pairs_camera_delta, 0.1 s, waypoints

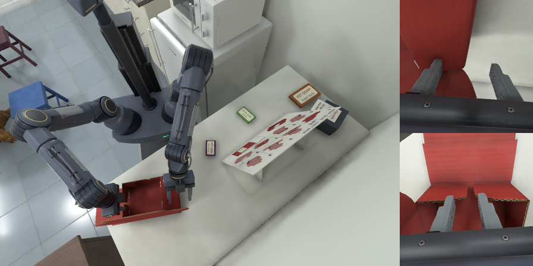R -320 289 820, 7 45 89, -21 -87 45, 32. L -79 259 789, -2 87 49, 97 -10 21, 67. Base. Camera 920, -6 -41 -91

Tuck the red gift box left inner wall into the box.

R: position x=-1 y=+4 z=+9 rotation rx=+1.3 ry=-0.2 rz=+0.0 grip=+1 | L: position x=+0 y=+5 z=+10 rotation rx=-0.5 ry=-2.0 rz=+0.9 grip=-1 | base forward=+0 left=-1 turn_left=+0.0
